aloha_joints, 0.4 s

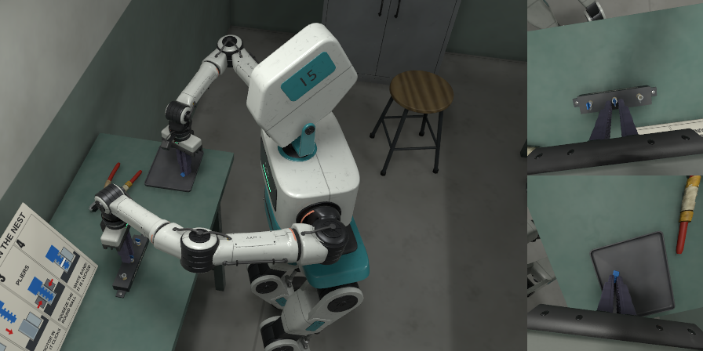R joints 105 72 -111 125 -90 82 7, 358 -310 18, 0 0 -100, 71 -71 0, 7. L joints 98 3 -105 56 -75 83 -151, 559 19 47, 0 1 -100, 38 93 0, 16. Torso joints 323. Base. Camera 372 963 1403, -14 -65 -75, -98 20 2
[1.718, 0.050, -1.831, 0.979, -1.307, 1.454, -2.635, 0.13, 1.834, 1.262, -1.939, 2.183, -1.572, 1.432, 0.120, 0.05, 0.323, 0.000, 0.000, 0.000]

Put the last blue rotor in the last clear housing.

[1.779, 0.133, -1.766, 1.120, -1.266, 1.429, -2.514, 0.13, 1.906, 1.222, -1.908, 2.103, -1.393, 1.464, -0.057, 0.00, 0.324, 0.000, 0.000, 0.000]
